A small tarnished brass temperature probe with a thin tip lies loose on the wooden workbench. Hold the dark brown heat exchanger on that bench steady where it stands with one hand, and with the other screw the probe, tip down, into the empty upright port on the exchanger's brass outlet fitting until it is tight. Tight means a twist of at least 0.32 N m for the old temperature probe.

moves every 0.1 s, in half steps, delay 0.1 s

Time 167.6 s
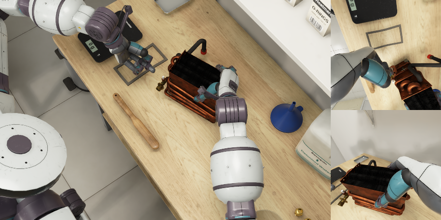C564 R530826429457583536558495581113t525495654i534632653m507625655e538804275 L478829446577546456537411472000t544436606i527448651m508445595e342797496

L519508497503500503500t489508497i498493500
L526508493505500506500t489508498
L527508491505500509500t488509498i496485504
L527508491504500507500t491506498i497488503
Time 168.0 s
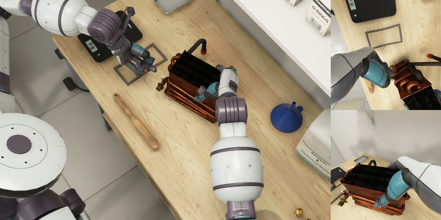C564 R530826429457583536558495581113t525495654i534632653m507625655e538804275 L480830444576548457538412471000t541439606i528450648m508446593e346795496

L526508493504500507500t496504498i498494502
L523508495t498503497i499498502
hold
Lt499500498i499500501
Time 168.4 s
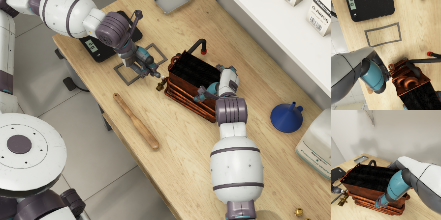C564 R530826429457583536558495581113t525495654i534632653m507625655e538804275 L484830442574552458542415468000t531446603i526438651m508446593e353792496

Li499500501
R500552506 Li499495503
Lt500499499i500502500
Li500500501
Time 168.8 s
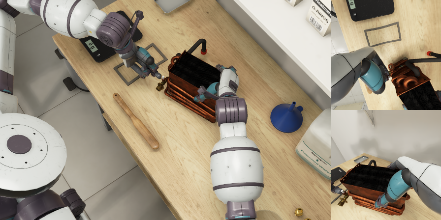C564 R530826429457583536558495581113t525495654i534632653m507625655e538804275 L484831442574552458542415468000t530446601i525437653m508446593e354792496

L507506505497500497500
L505510506491500490500i500502500
L502512509487500482500
L501512510484500479500e449530500
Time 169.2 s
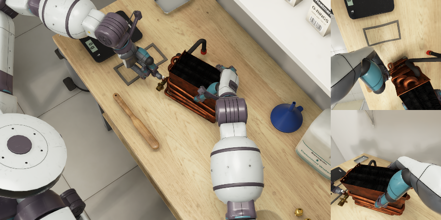C564 R530826429457583536558495581113t525495654i534632653m507625655e538804275 L484831442577547456538412472000t530446600i526439654m508446593e352794497

R500552506 L502510509483500478500
L504510507483500478500
L505512509484500479500
L505514509484500479500
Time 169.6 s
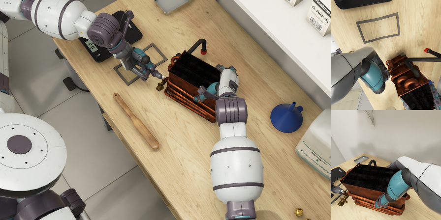C564 R530826429457583536558495581113t525495654i534632653m507625655e538805275 L484831442582532452525405481000t530446600i526440654m508446593e341801497

L504512507485500484500
hold
hold
L507504505
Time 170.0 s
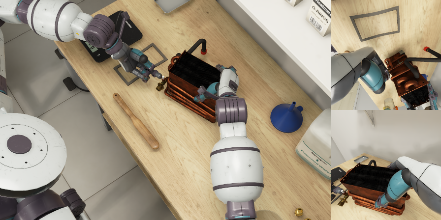C564 R530826429457583536558495581113t525495654i533632653m507625655e538805275 L484832443585518450514402489000t530446600i526440654m508446593e335806496

hold
hold
R498552507 L510506505
L513506502
R495552507 L515506502
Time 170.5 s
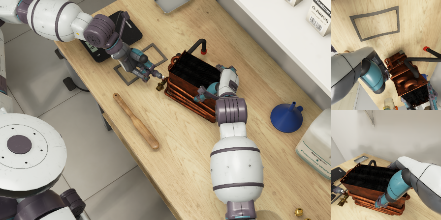C564 R530826429457583536558495581113t525495654i533632653m507625655e538805275 L484832443585518450514402489000t530446600i526440654m508446593e335806496

L515504502i500501500
L518504499
R494552508 L520506498
L521506500t499499500
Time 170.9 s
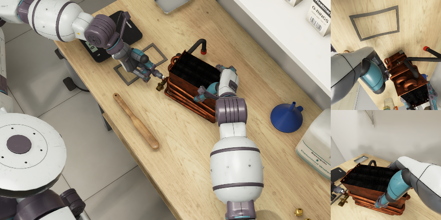C564 R530826429457583536559495581113t524495654i533632653m507625655e538805275 L485832442585518450515402489000t530446600i526441653m508446593e336806497

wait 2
R493552507 L523506498
R491552508 L526506498
R490552509 L527506497
R487552509 L529506496i500499500
R485554511 L531506496
R483554510
L531506496
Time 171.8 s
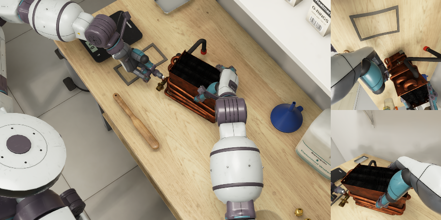C564 R530826429456582536559496581113t522496654i532633653m506626655e538805275 L485832442585519450515402489000t529446600i526441653m508446593e337806497

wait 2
R483552510 L533506494
R481552512 Li500498501
L534506493
R478550512 L537506493i499497501
R477550513 L540506491i500498500
R477550513
